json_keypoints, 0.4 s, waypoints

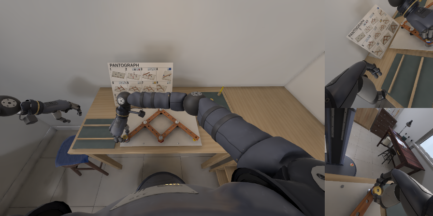R 387 156 71, 0 -1 -100, -81 59 0, 18, tips 14 30 124, 24 62 125, 6 64 125, -10 40 64, -21 40 58. L 502 412 151, 0 0 -100, -74 68 0, 41, tips 15 -19 124, 24 -75 125, 6 -75 125, -10 -40 65, -21 -39 59. Base. Head -9 53. Camera 124 -12 640, 60 -9 -80, -15 -99 0
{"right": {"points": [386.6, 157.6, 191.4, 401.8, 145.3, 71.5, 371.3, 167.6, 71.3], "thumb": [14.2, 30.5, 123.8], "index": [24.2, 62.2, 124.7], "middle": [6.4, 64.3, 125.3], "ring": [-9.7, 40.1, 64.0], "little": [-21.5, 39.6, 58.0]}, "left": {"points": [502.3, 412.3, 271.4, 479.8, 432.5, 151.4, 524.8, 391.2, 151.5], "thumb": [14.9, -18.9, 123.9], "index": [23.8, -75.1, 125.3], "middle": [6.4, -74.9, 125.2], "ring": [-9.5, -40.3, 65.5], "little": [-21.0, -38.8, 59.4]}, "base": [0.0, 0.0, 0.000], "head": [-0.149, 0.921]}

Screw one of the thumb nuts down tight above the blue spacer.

{"right": {"points": [386.6, 156.1, 191.1, 388.5, 144.4, 71.2, 383.9, 166.3, 71.1], "thumb": [18.0, 55.0, 114.3], "index": [21.2, 49.2, 120.7], "middle": [5.4, 48.3, 119.3], "ring": [-9.7, 40.0, 59.4], "little": [-20.5, 40.6, 55.0]}, "left": {"points": [501.8, 413.2, 271.4, 479.2, 433.4, 151.3, 524.5, 391.9, 151.5], "thumb": [15.0, -18.7, 123.9], "index": [23.8, -75.4, 125.2], "middle": [6.4, -75.0, 125.1], "ring": [-9.6, -40.3, 65.2], "little": [-21.4, -39.5, 58.7]}}
